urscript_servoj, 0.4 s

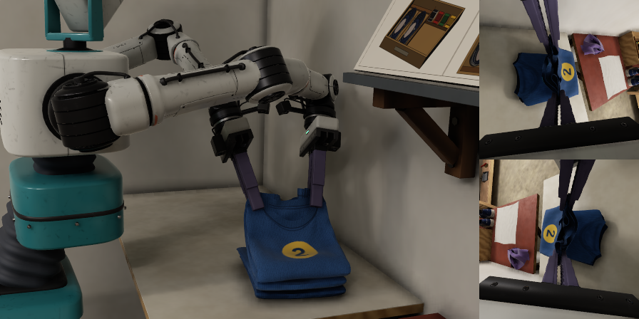R joints 102 -2 -117 46 -71 110 -123, 513 -142 150, -28 -45 -85, 19 84 -51, 7. L joints 111 15 -111 111 94 -38 87, 393 -116 150, 12 -53 -84, -19 -84 51, 6. Torso joints 338. Base. Camera -96 -1142 489, 39 89 -21, 92 -40 2
servoj([1.7736, -0.0345, -2.0457, 0.7982, -1.2339, 1.9249, -2.1460]) # right
rq_move(240) # right
servoj([1.9415, 0.2658, -1.9308, 1.9298, 1.6448, -0.6561, 1.5140]) # left
rq_move(242) # left
set_torso([0.338])
set_base([0.000, 0.000, 0.0000])

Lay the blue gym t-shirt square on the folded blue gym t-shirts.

servoj([1.6984, -0.1258, -2.0696, 0.6625, -1.2653, 1.9178, -2.1843]) # right
rq_move(244) # right
servoj([1.8865, 0.3122, -1.9817, 1.9523, 1.5574, -0.5982, 1.5242]) # left
rq_move(245) # left
